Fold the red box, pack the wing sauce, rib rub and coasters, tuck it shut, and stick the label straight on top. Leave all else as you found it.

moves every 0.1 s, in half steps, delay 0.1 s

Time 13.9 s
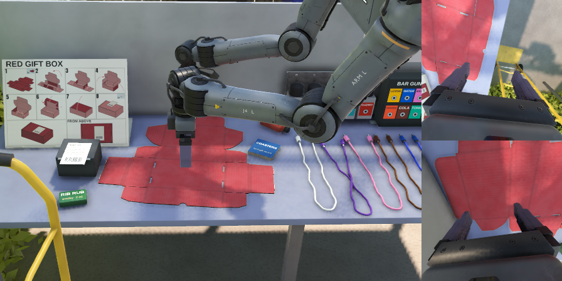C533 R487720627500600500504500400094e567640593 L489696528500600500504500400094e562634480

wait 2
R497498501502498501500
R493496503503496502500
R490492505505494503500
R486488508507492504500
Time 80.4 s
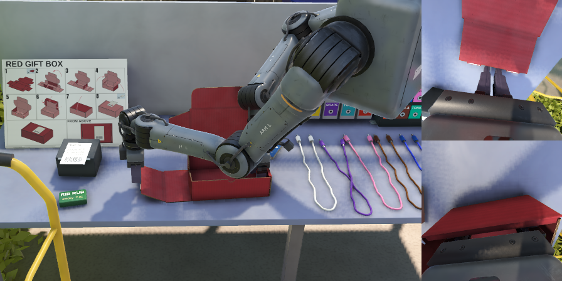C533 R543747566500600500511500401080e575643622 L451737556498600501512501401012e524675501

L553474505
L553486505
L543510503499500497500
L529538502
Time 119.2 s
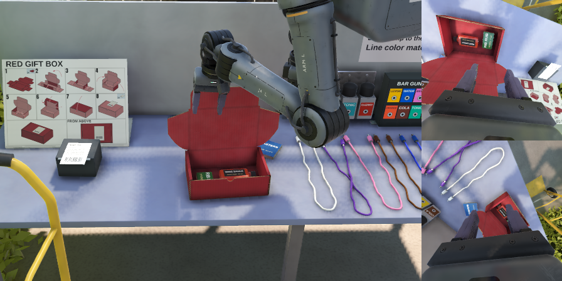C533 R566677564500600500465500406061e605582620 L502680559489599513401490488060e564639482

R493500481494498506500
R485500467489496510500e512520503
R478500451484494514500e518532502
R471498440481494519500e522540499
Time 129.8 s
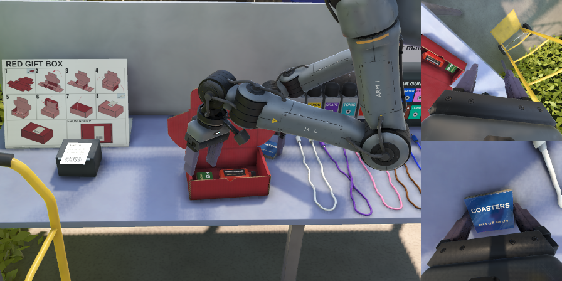C533 R555747610500600500588500453090e628643592 L499680493483598503426489434060e593639463

hold
hold
hold
R500482500
R507462497500502500500
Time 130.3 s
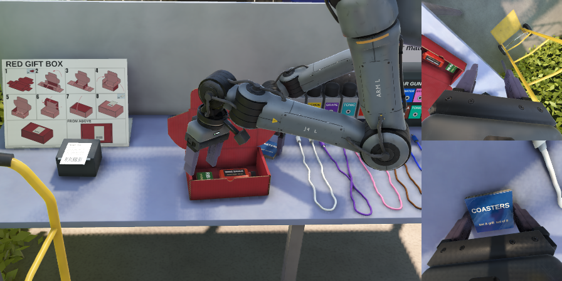C533 R555746610500600500588500453088e629643592 L499680493483598503426489434060e593639463

R534454486500514500500
R566452470500528500500e584496448
R579454455500534500500
R576458446500536500500
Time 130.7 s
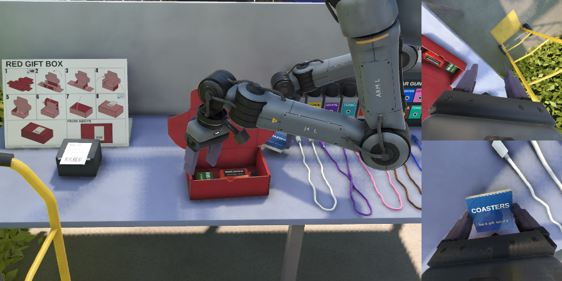C533 R567735604500600500579500438088e645642582 L499680493483599503426489434060e593639464

R561460435500536500500
R548462422500536500500
R524466411500536500500
R497472409498536499500
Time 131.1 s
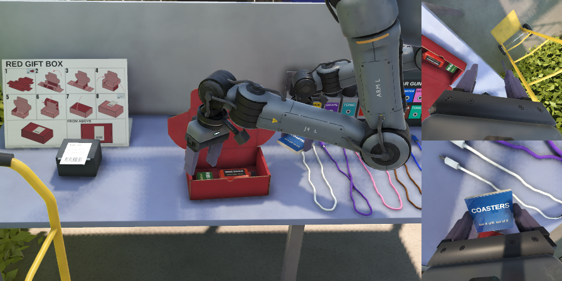C533 R577726587500600501559501419088e660637575 L499680493483599503426490434060e593639463

R466480414498536499500
R445486421500534500500
R426492438500534500500
R414496449500534500500
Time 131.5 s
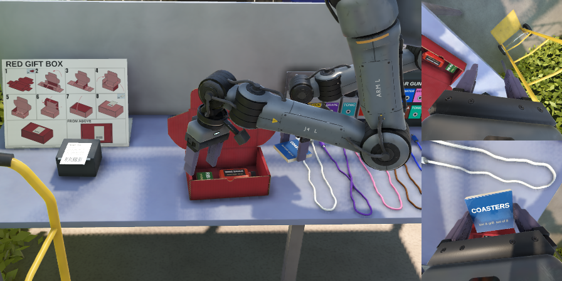C533 R566723570500600500535500406088e652640577 L499680493483598503426489434060e593639463

R404496462500534500500
R403498475500532500500
R400500487500520500500
R398502498498508499500
